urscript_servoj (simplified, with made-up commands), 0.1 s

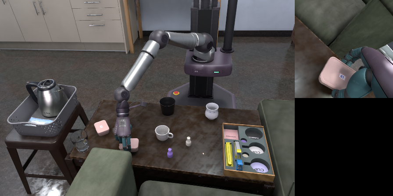R joints 43 69 20 50 16 37 -61, 694 -323 58, 1 0 -100, 98 18 1, 62, tips 15 8 125, 23 85 126, 6 85 125, -10 40 62, -21 40 55. Torso joints 324. Base. Camera 1445 7 908, -78 -22 -59, -21 97 -9
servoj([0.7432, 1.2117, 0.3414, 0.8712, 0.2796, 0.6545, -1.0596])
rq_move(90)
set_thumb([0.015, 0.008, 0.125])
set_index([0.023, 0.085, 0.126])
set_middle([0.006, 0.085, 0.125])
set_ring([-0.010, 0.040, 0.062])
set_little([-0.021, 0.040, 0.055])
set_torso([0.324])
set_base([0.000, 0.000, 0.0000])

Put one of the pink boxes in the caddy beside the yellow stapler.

servoj([0.7450, 1.1116, 0.3463, 0.9056, 0.2728, 0.7282, -1.0432])
rq_move(130)
set_thumb([0.016, 0.026, 0.123])
set_index([0.023, 0.076, 0.125])
set_middle([0.006, 0.075, 0.124])
set_ring([-0.010, 0.041, 0.059])
set_little([-0.021, 0.040, 0.054])
set_base([0.000, 0.000, 0.0001])
